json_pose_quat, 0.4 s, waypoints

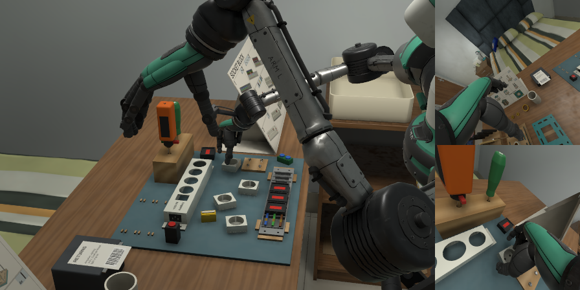R 564 -360 62, 17 10 -98, 49 -87 0, 37, tips 15 11 124, 15 82 125, 6 44 74, -10 40 66, -21 39 60. L 496 299 462, 1 0 -100, -100 0 -1, 96, tips 15 12 123, 21 -106 124, 4 -106 125, -13 -107 122, -28 -104 102. Base. Camera 287 948 775, 20 -87 -45, -98 -20 -3
{"right": {"position": [0.564, -0.360, 0.062], "rotation": [0.026, -0.963, -0.251, -0.092], "gripper": 0.037, "thumb": [0.015, 0.011, 0.124], "index": [0.015, 0.082, 0.125], "middle": [0.006, 0.044, 0.074], "ring": [-0.010, 0.040, 0.066], "little": [-0.021, 0.039, 0.060]}, "left": {"position": [0.496, 0.299, 0.462], "rotation": [0.000, -0.707, 0.707, -0.004], "gripper": 0.096, "thumb": [0.015, 0.012, 0.123], "index": [0.021, -0.106, 0.124], "middle": [0.004, -0.106, 0.125], "ring": [-0.013, -0.107, 0.122], "little": [-0.028, -0.104, 0.102]}, "base": [0.000, 0.000, 0.000]}

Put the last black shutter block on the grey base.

{"right": {"position": [0.630, -0.434, 0.052], "rotation": [0.008, -0.989, -0.059, -0.132], "gripper": 0.036, "index": [0.015, 0.083, 0.125], "middle": [0.006, 0.044, 0.075]}}
